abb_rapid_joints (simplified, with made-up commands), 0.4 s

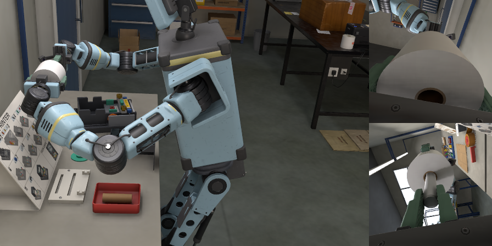R joints 73 36 -45 85 137 -58 24, 539 -76 372, 1 100 0, 1 0 -100, 20. L joints 74 35 -47 87 137 -55 115, 536 61 373, 1 -100 0, 100 1 0, 103. Torso joints 488. Base. Camera 173 1577 959, -8 -90 -44, -100 6 7
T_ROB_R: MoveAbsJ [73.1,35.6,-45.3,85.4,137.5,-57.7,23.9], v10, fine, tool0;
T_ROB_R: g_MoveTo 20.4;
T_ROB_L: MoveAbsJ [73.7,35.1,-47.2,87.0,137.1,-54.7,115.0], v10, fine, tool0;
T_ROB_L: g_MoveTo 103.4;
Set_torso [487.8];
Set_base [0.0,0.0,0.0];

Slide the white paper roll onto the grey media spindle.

T_ROB_R: MoveAbsJ [73.0,35.6,-45.3,85.6,137.4,-57.6,24.0], v10, fine, tool0;
T_ROB_R: g_MoveTo 0.0;
T_ROB_L: MoveAbsJ [74.8,30.8,-49.3,87.0,134.2,-50.6,116.7], v150, fine, tool0;
T_ROB_L: g_MoveTo 93.3;
